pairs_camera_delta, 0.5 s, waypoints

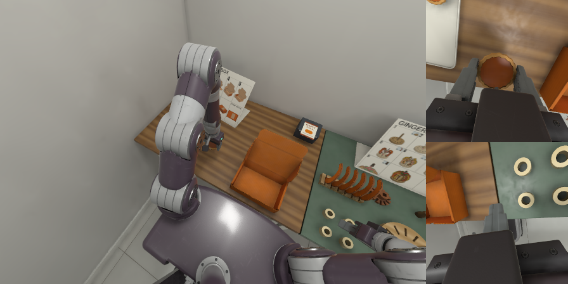R 484 306 599, -9 7 99, 82 57 3, 0. L 0 14 830, 3 46 89, 87 42 -25, 57. Base. Camera 841, 0 -54 -84

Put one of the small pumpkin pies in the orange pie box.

R: position x=+0 y=+1 z=+0 rotation rx=+0.0 ry=-0.1 rz=+0.0 | L: position x=+114 y=+137 z=-75 rotation rx=+1.1 ry=+3.4 rz=-0.4 grip=-2 | base forward=+0 left=+0 turn_left=+0.0
